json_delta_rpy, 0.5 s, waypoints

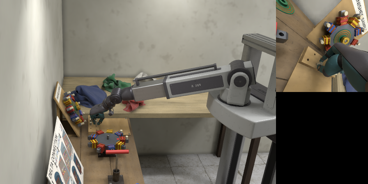R 612 -434 47, -13 -22 -97, 87 -50 0, 0, tips 15 39 122, 16 61 122, 7 33 79, -8 28 69, -16 31 59. Base. Camera 1131 1182 986, -39 -83 -40, -91 40 7

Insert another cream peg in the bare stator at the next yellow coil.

{"arm": {"position": {"x": -3.5, "y": 12.7, "z": 38.9}, "rotation": {"roll": 0.0, "pitch": 0.0, "yaw": 0.5}, "thumb": {"thumb_x": 1.9, "thumb_y": 15.4, "thumb_z": -6.1}, "index": {"index_x": 2.0, "index_y": -15.0, "index_z": -4.0}, "middle": {"middle_x": 0.1, "middle_y": -1.6, "middle_z": -7.1}, "ring": {"ring_x": 0.1, "ring_y": -0.2, "ring_z": -5.7}, "little": {"little_x": 0.0, "little_y": 0.0, "little_z": -2.0}}, "base": {"forward": -0.1, "left": 0.2, "turn_left": 0.0}}
